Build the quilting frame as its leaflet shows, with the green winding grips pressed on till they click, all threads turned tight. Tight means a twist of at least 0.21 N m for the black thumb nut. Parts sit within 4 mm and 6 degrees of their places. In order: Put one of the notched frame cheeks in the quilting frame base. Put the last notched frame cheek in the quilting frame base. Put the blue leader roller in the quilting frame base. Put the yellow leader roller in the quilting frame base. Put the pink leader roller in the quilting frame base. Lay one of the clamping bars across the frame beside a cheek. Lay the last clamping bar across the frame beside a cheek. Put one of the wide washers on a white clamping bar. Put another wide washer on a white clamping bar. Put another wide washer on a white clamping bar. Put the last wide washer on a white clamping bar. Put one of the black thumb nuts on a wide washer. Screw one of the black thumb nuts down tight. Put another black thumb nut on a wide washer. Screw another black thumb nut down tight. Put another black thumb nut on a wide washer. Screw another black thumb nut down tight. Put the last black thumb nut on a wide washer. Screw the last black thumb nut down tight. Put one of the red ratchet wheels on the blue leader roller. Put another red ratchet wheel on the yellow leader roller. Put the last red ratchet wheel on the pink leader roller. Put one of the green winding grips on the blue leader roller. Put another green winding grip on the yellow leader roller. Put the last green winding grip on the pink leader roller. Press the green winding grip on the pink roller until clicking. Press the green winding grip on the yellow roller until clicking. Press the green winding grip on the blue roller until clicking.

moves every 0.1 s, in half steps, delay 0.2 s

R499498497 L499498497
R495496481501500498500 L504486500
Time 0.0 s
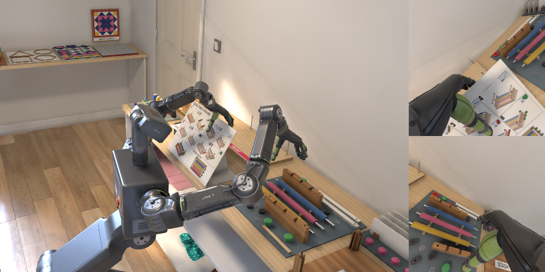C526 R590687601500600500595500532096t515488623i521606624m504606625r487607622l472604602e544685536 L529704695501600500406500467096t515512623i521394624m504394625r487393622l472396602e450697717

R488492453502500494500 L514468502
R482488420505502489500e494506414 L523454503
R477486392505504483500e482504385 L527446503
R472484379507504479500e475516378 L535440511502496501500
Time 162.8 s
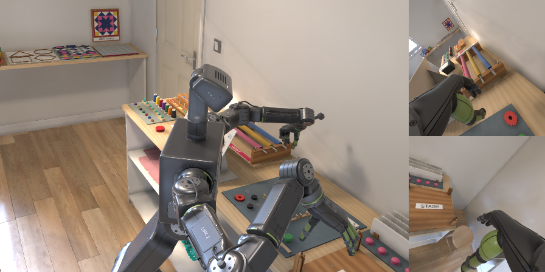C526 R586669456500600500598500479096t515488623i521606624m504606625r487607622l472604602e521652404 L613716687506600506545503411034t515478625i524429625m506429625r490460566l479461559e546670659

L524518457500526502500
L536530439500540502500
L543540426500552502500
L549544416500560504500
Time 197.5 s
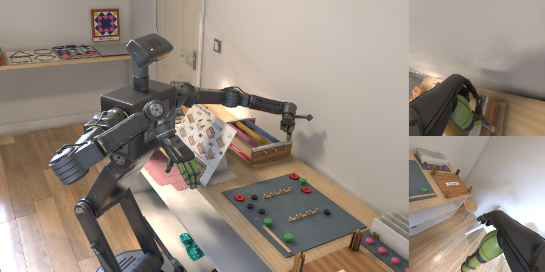C526 R491669527500600500581500441096t515488623i521606624m504606625r487607622l472604602e410652505 L624732735500600500472500404009t517473607i519443608m506455564r490458558l478459553e540675722

hold
hold
hold
hold
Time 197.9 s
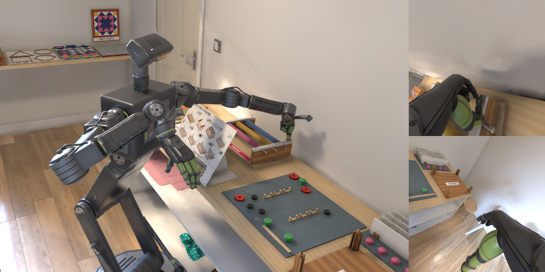C526 R491669527500600500581500441096t515488623i521606624m504606625r487607622l472604602e410652505 L624732735500600500472500404009t517473607i519443608m506455564r490458558l478459553e540675722

L498498501
L497500504
L495502504
L495502504
L496504502
L496504502
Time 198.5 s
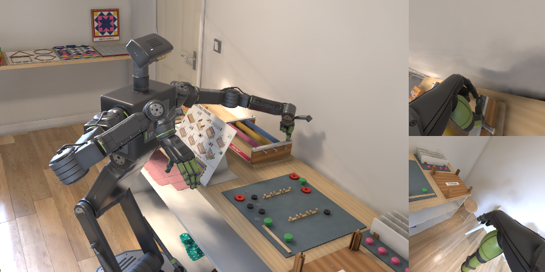C526 R491669527500600500581500441096t515488623i521606624m504606625r487607622l472604602e410652505 L624733736500600500471500404009t517473607i519443608m506455564r490458558l478459553e540675722

L496504500
L496504500
L498506501
L498506501
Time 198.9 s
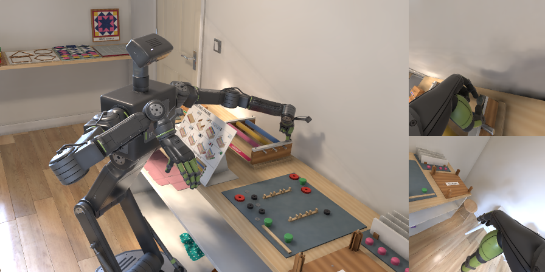C526 R491669527500600500581500441096t515488623i521606624m504606625r487607622l472604602e410652505 L623735736500600500471500404009t517473607i519443608m506455564r490458558l478459553e540675722

L497506499
L497506499
L497496499
hold
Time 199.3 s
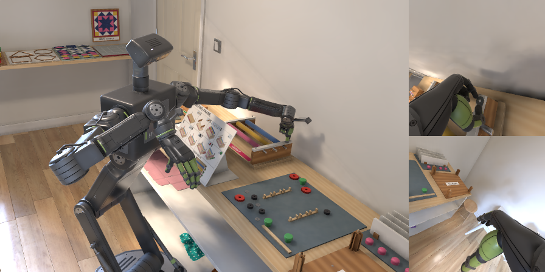C526 R491669527500600500581500441096t515488623i521606624m504606625r487607622l472604602e410652505 L623736736501600500472500404009t517474607i519443608m506455564r490458558l478459553e540676721

hold
hold
hold
hold
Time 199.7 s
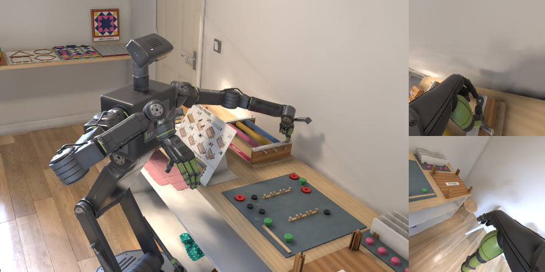C526 R491669527500600500581500441096t515488623i521606624m504606625r487607622l472604602e410652505 L623736736500600500471500404009t517473607i519443608m506455564r490458558l478459553e540676722

Lt500499499i500504498
Lt500499500i500501500
Lt500502500i500498500
Lt499504500i500496500
Lt499507500i499491500m500500501r500500501l500500501
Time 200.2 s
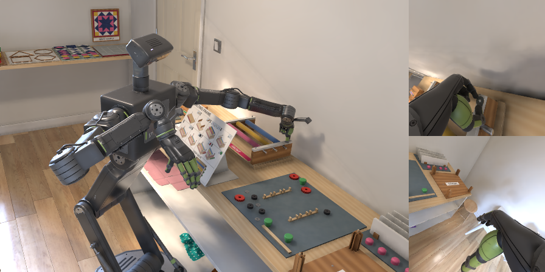C526 R491669527500600500581500441096t515488623i521606624m504606625r487607622l472604602e410652505 L623736736500600500472500404009t517474607i519443608m506455564r490458558l478459553e540676722

Lt500502500i499490500m500501505r500501504l500501503
Lt501497500m500500506r500501504l500501504
Li499496500m500500506r500500504l500500503
Lm500500505r500500503l500500502
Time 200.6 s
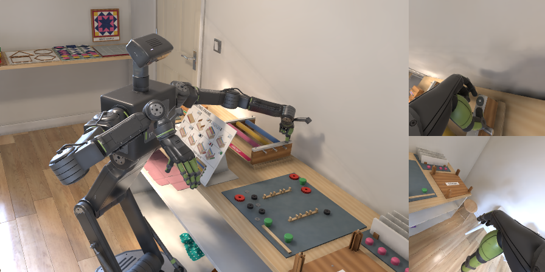C526 R491669527500600500581500441096t515488623i521606624m504606625r487607622l472604602e410652505 L623736736500600500472500404019t516479607i518435608m506456566r490458559l478459554e540676722

Lm500501504l500500502
Lr500500502
Lr500500502l501500501
hold
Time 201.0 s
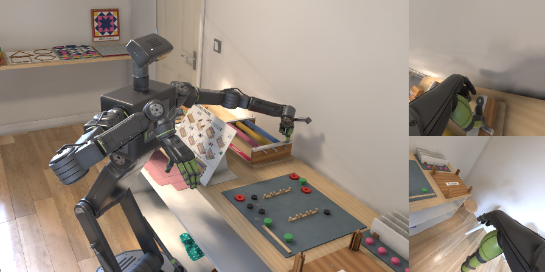C526 R491669527500600500581500441096t515488623i521606624m504606625r487607622l472604602e410652505 L623736736500600500472500404016t517475607i517431608m506457574r490459564l478460558e540676722

L497490499t500502500i500498500r500501501l501501501
L497472499
L496450493r500501501
L491432473500504500500
L488422448500510500500
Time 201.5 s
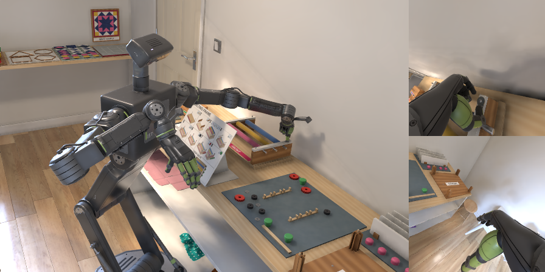C526 R491669527500600500581500441096t515488623i521606624m504606625r487607622l472604602e410652505 L624733736500600500471500404017t517476607i517430608m506457574r490459566l479460559e540675722

L484422423500520500500
L484426408501530502500
L488426408501540502500
L493430419498544501500
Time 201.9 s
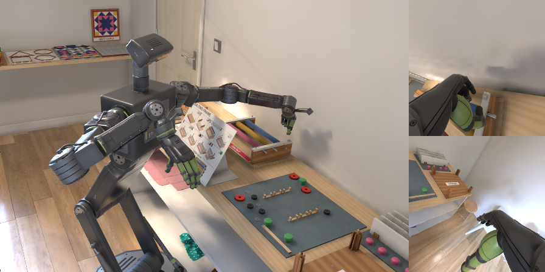C526 R491669527500600500581500441096t515488623i521606624m504606625r487607622l472604602e410652505 L621716723501600500461500408018t517476607i517430608m506457574r490460566l479461559e538670726

L493446436498532501500
L492464457500516500500
L494482478500506500500
hold
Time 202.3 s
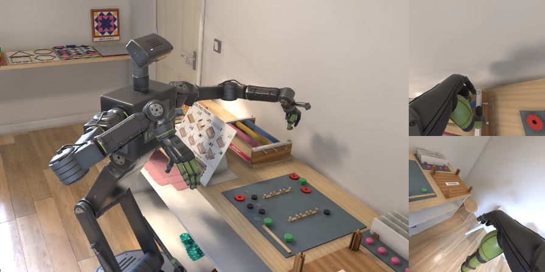C526 R491669527500600500581500441096t515488623i521606624m504606625r487607622l472604602e410652505 L620704707500600500439500421018t517476607i517430608m506457574r490460566l479461559e539668725

hold
L498498501
hold
B498500500
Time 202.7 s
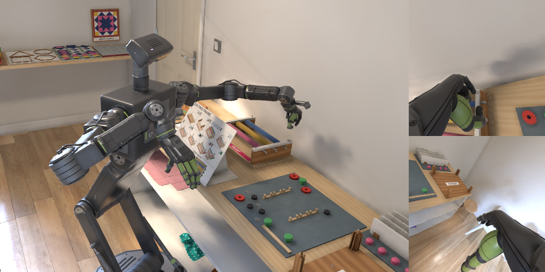C526 R491669527500600500581500441096t515488623i521606624m504606625r487607622l472604602e410652505 L620703706500600500438500422018t517476607i517430608m506457574r490460566l479461559e539668725

B491498500
B478495499
B464492498
B452490498
B445489498
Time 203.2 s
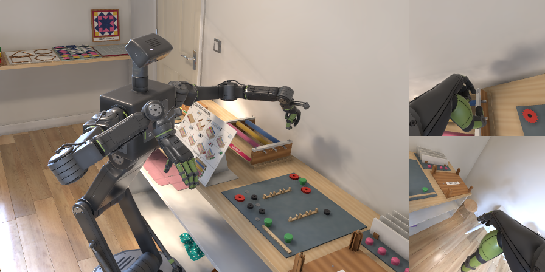C526 R486670528499600500581501441096t515488623i521606624m504606625r487607622l472604602e400652508 L615704707499600501438500422018t517476607i517430608m506457574r490460566l479461559e531667728

B441488498
B442488497
B446489498
B454490498
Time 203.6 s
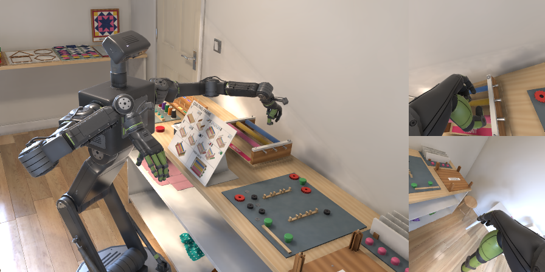C526 R463669536501600500581499441096t515488623i521606624m504606625r487607622l472604602e382652515 L593702714500600500437500422018t517476607i517430608m506457574r490460566l479461559e513667734

B464492499
B477495499
hold
hold
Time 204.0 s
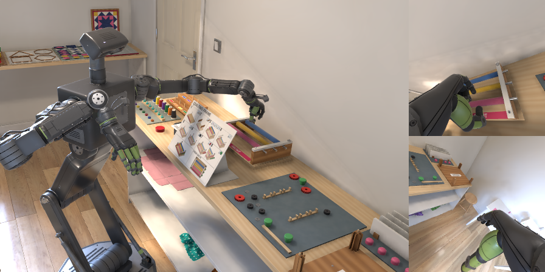C526 R441669543501600500580499440096t515488623i521606624m504606625r487607622l472604602e360652523 L572702720500600500437500423018t517476607i517430608m506457574r490460566l479461559e493668741

hold
hold
hold
hold
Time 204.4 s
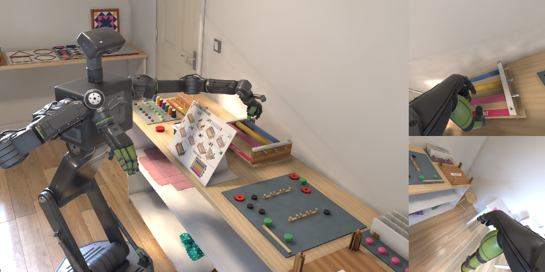C526 R442670543500600500580500440096t515488623i521606624m504606625r487607622l472604602e360652523 L574703720500600500437500423018t517476607i517430608m506457574r490460566l479461559e493668740

hold
hold
hold
L502508477
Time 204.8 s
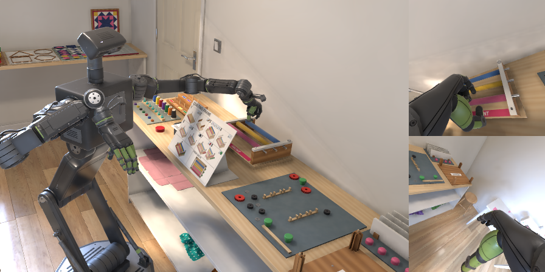C526 R441669543500600500580499440096t515488623i521606624m504606625r487607622l472604602e360652523 L572702720500600500437500423018t517476607i517430608m506457574r490460566l479461559e492668741

L500514451
L499522424
L501528405
L505534394
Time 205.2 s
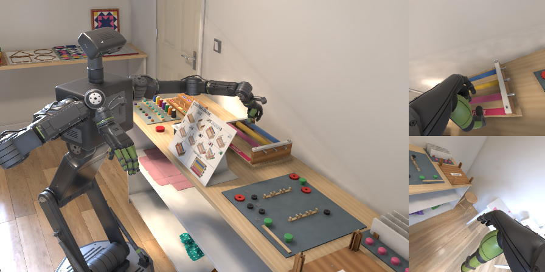C526 R441669543500600500580500440096t515488623i521606624m504606625r487607622l472604602e360652523 L573705715500600500437500423018t517476607i517430608m506457574r490460566l479461559e494669738

R497498499 L505536392
L504538393
L503540395
L497546398e516518418
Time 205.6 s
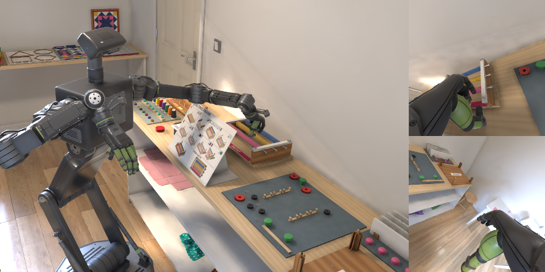C526 R441669543500600500580500440096t515488623i521606624m504606625r487607622l472604602e360652523 L575713690500600500437500423018t517476607i517430608m506457574r490460566l479461559e502676719

L493552403
L485562409499508498500
L478572417499516498500
L471580430500524500500
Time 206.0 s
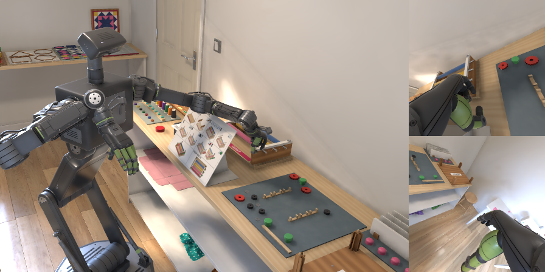C526 R441669543500600500580500440096t515488623i521606624m504606625r487607622l472604602e360652523 L575724668500600501436500423018t517476607i517430608m506457574r490460566l479461559e504681702

L466584439498530501500
L463588449498534501500
L466586459497534499500e485534501
L475570472497528499500
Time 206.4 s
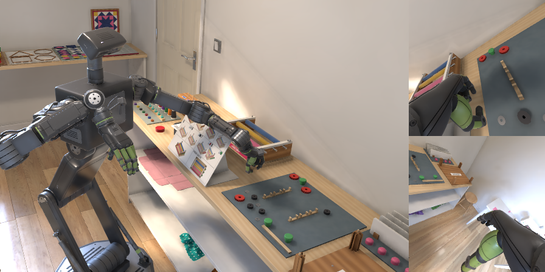C526 R441669543500600500580500440096t515488623i521606624m504606625r487607622l472604602e360652523 L569742653500600501423500437018t517476607i517430608m506457574r490460566l479461559e501690698

L484550486500518500500
L491526496500510500500
hold
hold
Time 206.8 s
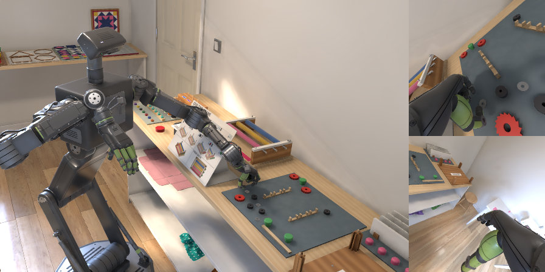C526 R441669543500600500580500440096t515488623i521606624m504606625r487607622l472604602e360652523 L564757647500600501412500452018t517476607i517430608m506457574r490460566l479461559e499695698

L499498503
hold
L499502503
L500506504
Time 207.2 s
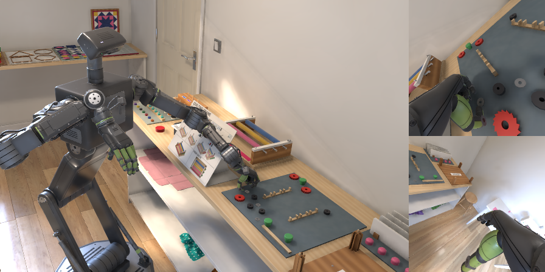C526 R441669543500600500580500440096t515488623i521606624m504606625r487607622l472604602e360652523 L564757647500600500412500452018t517476607i517430608m506457574r490460566l479461559e499695698

L500508504
L499508503
L499508503
L499508503500498500500
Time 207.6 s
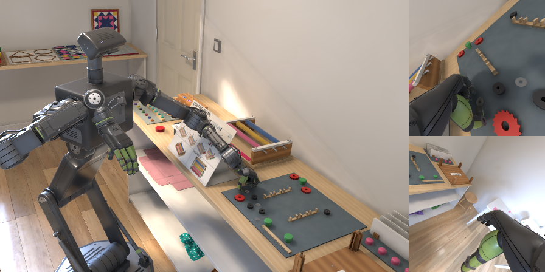C526 R441669543500600500580500440096t515488623i521606624m504606625r487607622l472604602e360652523 L564759648500600500412500452018t517476607i517430608m506457574r490460566l479461559e499695698

L499506503
L499506503
L498506501
L498506501
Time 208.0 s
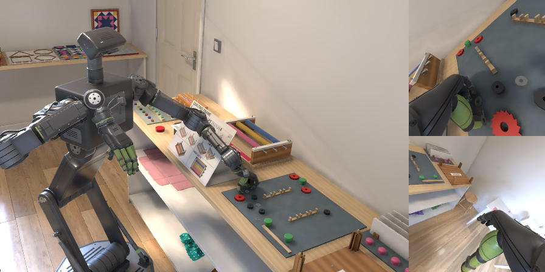C526 R441669543500600500580500440096t515488623i521606624m504606625r487607622l472604602e360652523 L564761648500600500413500452018t517476607i517430608m506457574r490460566l479461559e498696697

L496508502
L498498501
L498496501t499500500
hold
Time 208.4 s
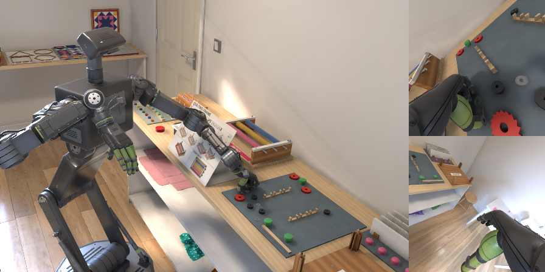C526 R441669543500600500580500440096t515488623i521606624m504606625r487607622l472604602e360652523 L564761648500600500413500451018t517476607i517430607m506457574r490460566l479461559e498696697

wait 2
Li499500500
Lt501495500i500505500
hold
Li501505500
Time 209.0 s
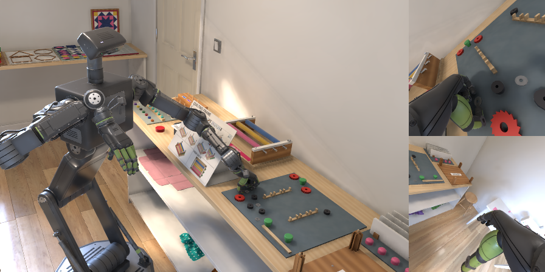C526 R441669543500600500580500440096t515488623i521606624m504606625r487607622l472604602e360652523 L564761648500600500413500452018t517476607i517430608m506457574r490460566l479461559e498696697

Li500505500
Lt500499500i501505500
Lt500503500i501505500
Li501505500
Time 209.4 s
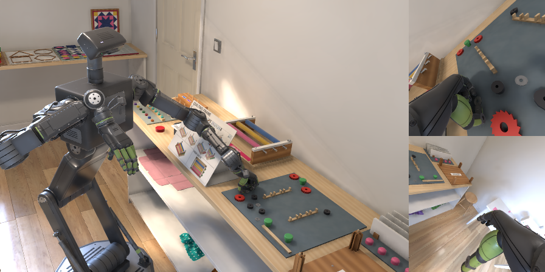C526 R441669543500600500580500440096t515488623i521606624m504606625r487607622l472604602e360652523 L564761648500600500413500452010t517471607i518436608m506457574r490460566l479461559e498696697

Li500505500
Li500505500
Li500505500
Li501505500
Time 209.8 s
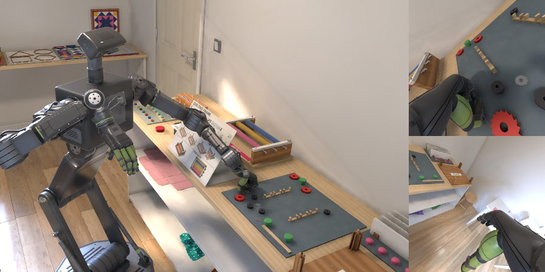C526 R441669543500600500580500440096t515488623i521606624m504606625r487607622l472604602e360652523 L564761648500600500413500452010t517474607i518442608m506457574r490460566l479461559e498696697

L496500502t500498499i500501499
Lt500495498i501503497m500500498r500500498l500500499
Lm500500497r500500497l501500497
Lm500500497
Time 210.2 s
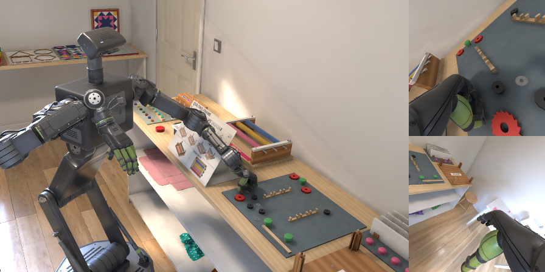C526 R441669543500600500580500440096t515488623i521606624m504606625r487607622l472604602e360652523 L564761648500600500413500452009t518474607i519443609m506457574r490460566l479461559e498696697

Lm500500497r500500497
Lm500500497r500500497l500500498
hold
Lm500500497r500500497l500500498
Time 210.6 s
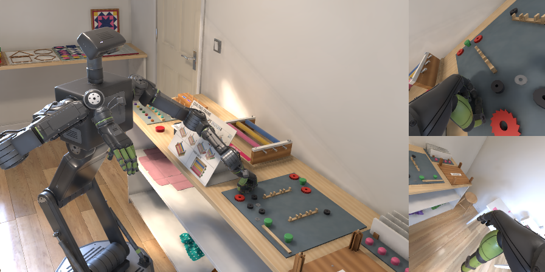C526 R441669543500600500580500440096t515488623i521606624m504606625r487607622l472604602e360652523 L564761648500600500412500452008t518473607i519442608m506457570r490460563l479461556e498696697

L501500502m500500497l501499498
Le506488499
Lm500499498r500499498l500499498e511478499
hold
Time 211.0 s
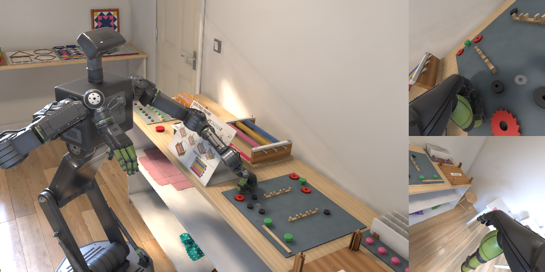C526 R441669543500600500580500440096t515488623i521606624m504606625r487607622l472604602e360652523 L564761648500600500413500452008t518472607i519442608m506457566r490460559l479460554e499695697

hold
Lr500499499l500499500
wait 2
L499492503
L499484503
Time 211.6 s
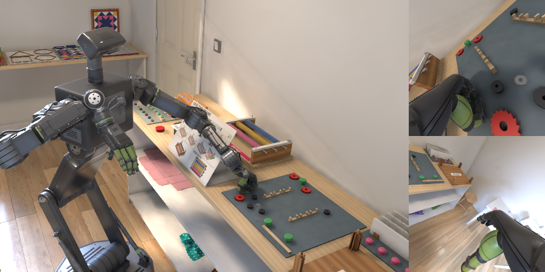C526 R441669543500600500580500440096t515488623i521606624m504606625r487607622l472604602e360652523 L564761648500600500412500452009t518472607i519442608m506456565r490458558l478459552e500694697

L499476503e505486509
L499468503e507480510
L501448502
L507426505
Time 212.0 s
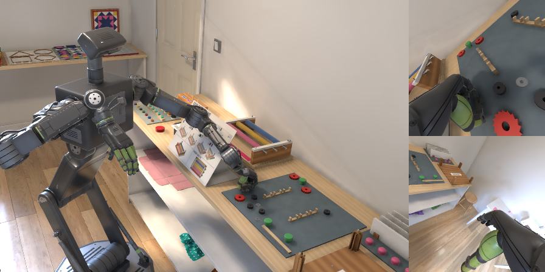C526 R441669543500600500580500440096t515488623i521606624m504606625r487607622l472604602e360652523 L564757648500600500412500452009t518472607i519441609m506456565r490458558l478459552e501691699

L524408512500506500500
L540398522500514500500
L552400541498530501500
L558416560498546501500
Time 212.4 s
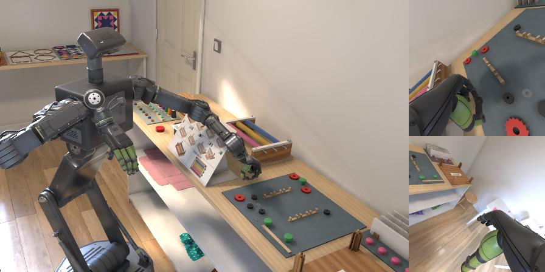C526 R441669543500600500580500440096t515488623i521606624m504606625r487607622l472604602e360652523 L569738651500600500410500456009t518472607i519441609m506456565r490458558l478459552e503683703

L554434585500558500500e492456585
L544452599499566498500
L530468612497568499500
L515484618498566501500
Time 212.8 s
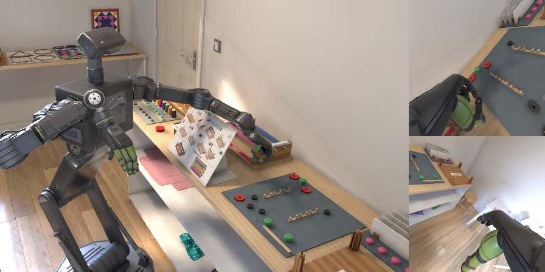C526 R441669543500600500580500440096t515488623i521606624m504606625r487607622l472604602e360652523 L581724667500600500400500495009t518472607i519441609m506456565r490458558l478458552e502674721

L502498618500562500500
L493506614499560498500
L486518608499558498500
L479526605499558498500
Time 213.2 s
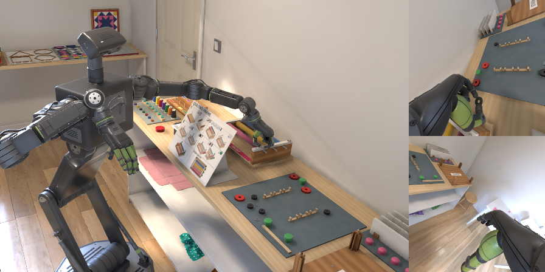C526 R441669543500600500580500440096t515488623i521606624m504606625r487607622l472604602e360652523 L582723692499600500409499541009t518472607i519442609m506456565r490458558l478458552e494671738

L479530578499550498500
L485528546499536498500
L490518516500522500500
L495506503
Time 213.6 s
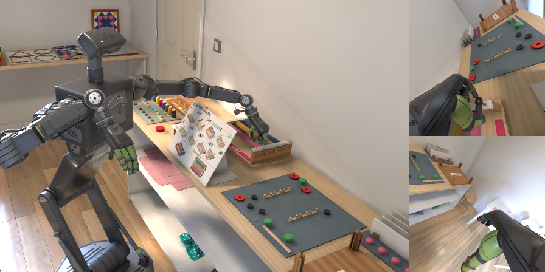C526 R441669543500600500580500440096t515488623i521606624m504606625r487607622l472604602e360652523 L579729710500600499428501570009t518472607i519441609m506456565r490458558l478458552e490673742

hold
hold
hold
hold
hold
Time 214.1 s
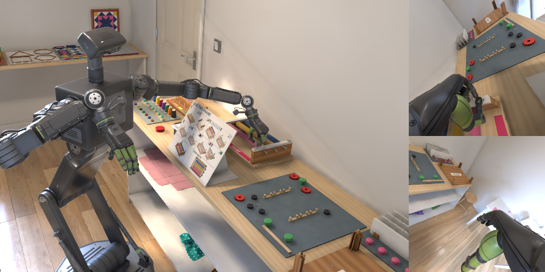C526 R441669543500600500580500440096t515488623i521606624m504606625r487607622l472604602e360652523 L579731710500600500431500573009t518472607i519441609m506456565r490458558l478458552e491674741

L496496502
hold
hold
L497498499t498498499i501506497m500500499r500499500
hold
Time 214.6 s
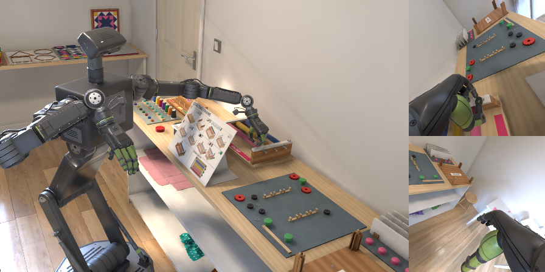C526 R441669543500600500580500440096t515488623i521606624m504606625r487607622l472604602e360652523 L578730710500600500431500573009t518472607i519441609m506456565r490458558l478458552e491674742

hold
hold
hold
hold
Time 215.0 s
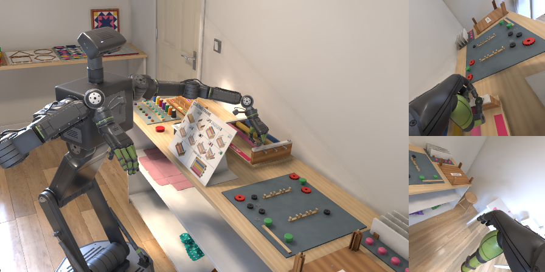C526 R441669543500600500580500440096t515488623i521606624m504606625r487607622l472604602e360652523 L578731710500600500431500573009t517472607i519442608m506456564r490458558l478458552e491674741

hold
L496498493
L497502486
L498504487
L499504494
L499502498
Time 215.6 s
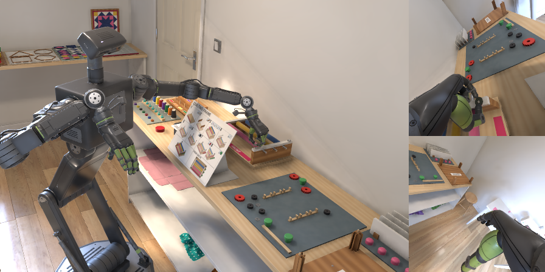C526 R441669543500600500580500440096t515488623i521606624m504606625r487607622l472604602e360652523 L578731708500600500431500573009t517472607i519442608m506456564r490458558l478458552e491674741

hold
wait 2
L500500500
L503502501
L504502498
